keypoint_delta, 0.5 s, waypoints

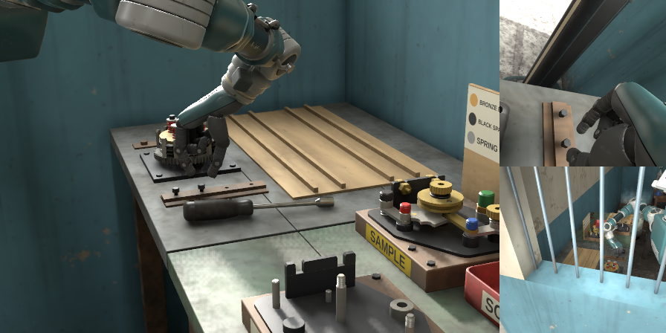R -90 369 1063, -5 100 1, -97 -5 22, 10, tips 15 29 124, 15 64 125, 6 44 74, -10 41 66, -21 39 60. Base. Camera 411, -1 33 94, 100 3 0

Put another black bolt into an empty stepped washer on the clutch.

R499521495501501501501501501t500500500i499500500m500500500r500500500l500500500 B500500500
